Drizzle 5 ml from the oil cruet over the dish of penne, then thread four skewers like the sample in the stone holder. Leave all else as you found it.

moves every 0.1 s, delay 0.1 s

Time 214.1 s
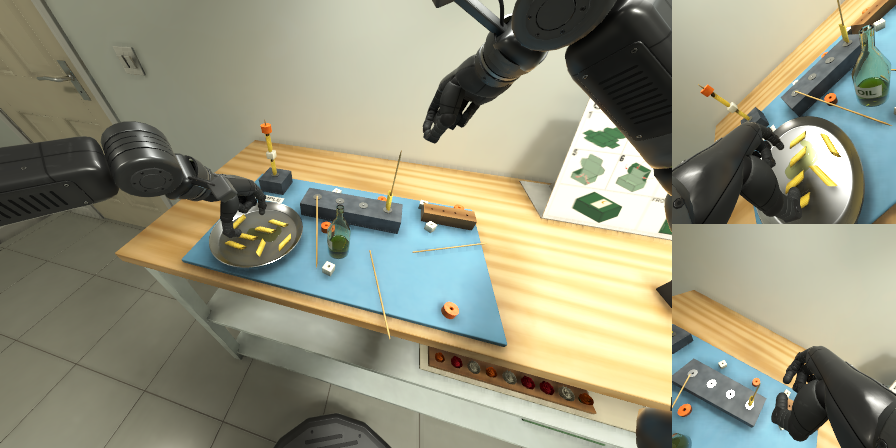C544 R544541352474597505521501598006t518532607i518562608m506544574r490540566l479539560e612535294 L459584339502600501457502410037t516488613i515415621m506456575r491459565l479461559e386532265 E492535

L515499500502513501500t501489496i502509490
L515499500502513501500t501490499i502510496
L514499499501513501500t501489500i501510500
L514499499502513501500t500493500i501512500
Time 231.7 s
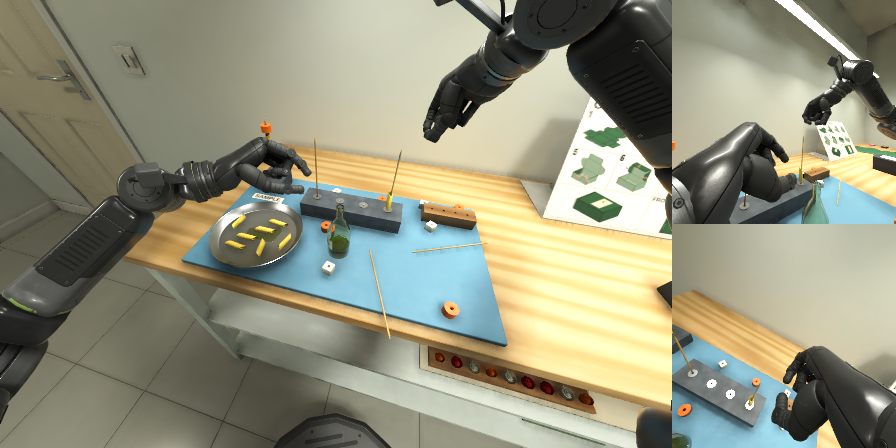C544 R544541352474597505521501598006t518532607i518562608m506544574r490540566l479539560e612535294 L488556336588548497465560429008t515470624i515437625m506457574r490460566l479461560e392583267 E492535

L488511499498499519500e488469500
L487511498498498519500e490472500
L485512499497497519500
L484513499497495519500
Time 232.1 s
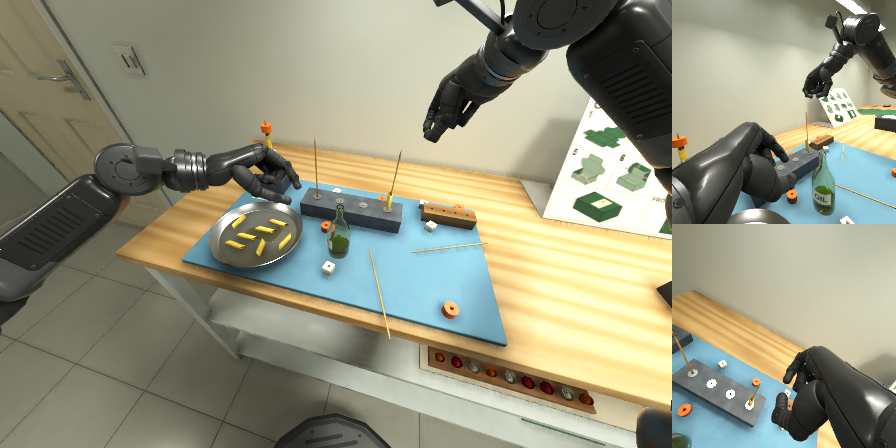C544 R544541351474597505521501598006t518532607i518562608m506544574r490540566l479539560e612535294 L482562336571570496451546426008t515470624i515437625m506457574r490460566l479461560e387571267 E492535

L483513500497494519500
L482514500497493518500
L481514500497492517500
L480514501497491517500
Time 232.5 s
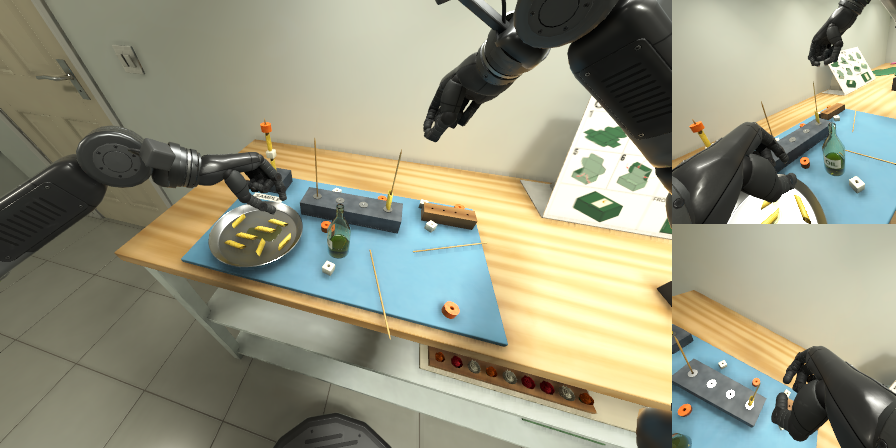C544 R544541351474597505521501598006t518532607i518562608m506544574r490540566l479539560e612535294 L474569336551586498448529419008t515470624i515437625m506457574r490460566l479461560e384562266 E492535

L480514501498490517500
L479514501498489516500
L479515501498488516500
L479514502497488516500
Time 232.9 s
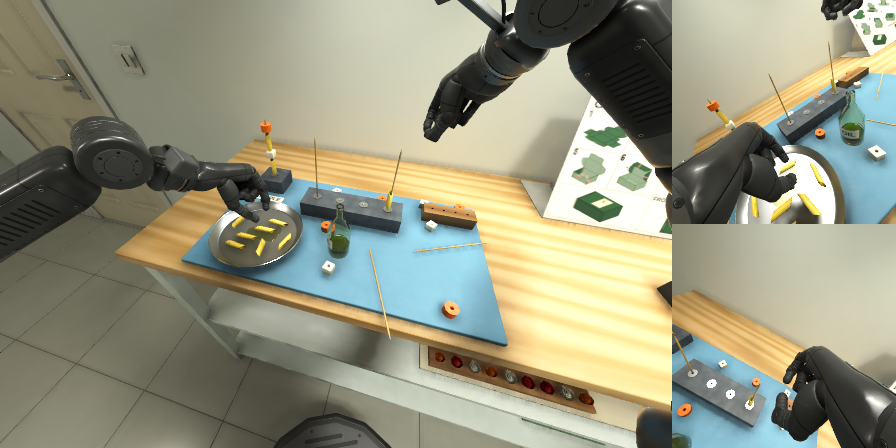C544 R544541351474597505521501598006t518532607i518562608m506544574r490540566l479539560e612535294 L464575337530595500456514411008t515470624i515437625m506457574r490460566l479461560e383557265 E492535

L480515502497489515500
L482513501498490514500
L485511501498492512500
L489507501499494509500
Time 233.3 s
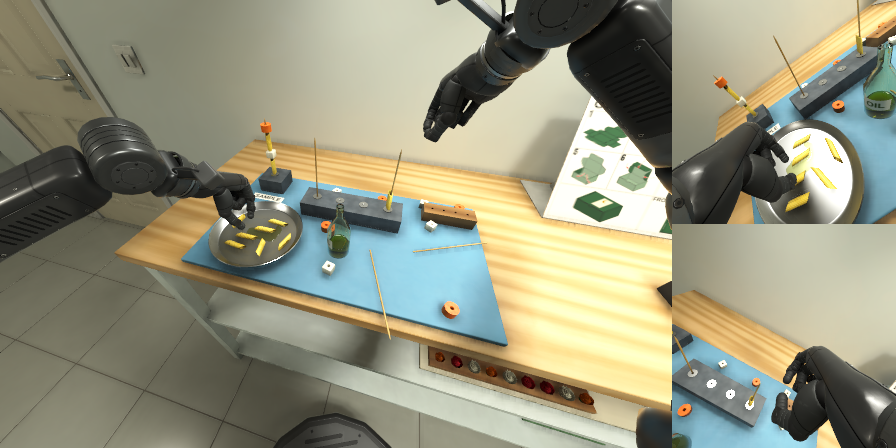C544 R544541351474597505521501598006t518532607i518562608m506544574r490540566l479539560e612535294 L455582338509600499469502405008t515470624i515437625m506457574r490460566l479461560e383554266 E492535

L494504500
hold
hold
hold
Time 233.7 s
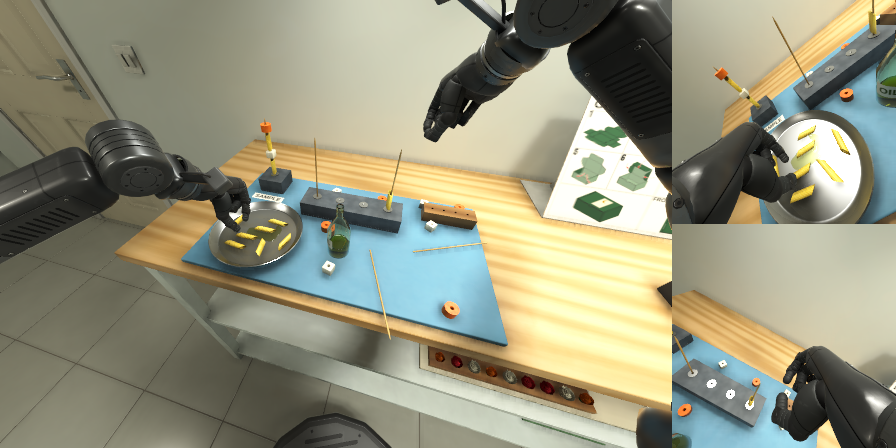C544 R544541351474597505521501598006t518532607i518562608m506544574r490540566l479539560e612535294 L453584338504600499473500404008t515470624i515437625m506457574r490460566l479461560e384553267 E492535

hold
hold
hold
hold
